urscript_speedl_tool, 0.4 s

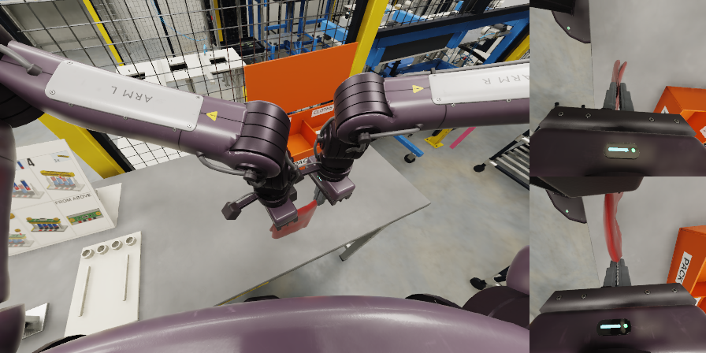R 141 445 263, 2 100 1, -42 0 91, 2. L 32 446 212, 13 99 5, -42 1 91, 6. Base. Head -6 53. Camera 628, 0 80 60, 100 0 0

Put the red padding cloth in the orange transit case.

speedl(in_tool([-0.024, -0.010, 0.000, 0.00, 0.00, 0.00]), a=5) # right
rq_move(255) # right
speedl(in_tool([-0.029, -0.011, 0.004, 0.00, 0.00, 0.00]), a=5) # left
rq_move(239) # left
set_base([0.000, 0.000, 0.000])
set_head([0.00, 0.00])
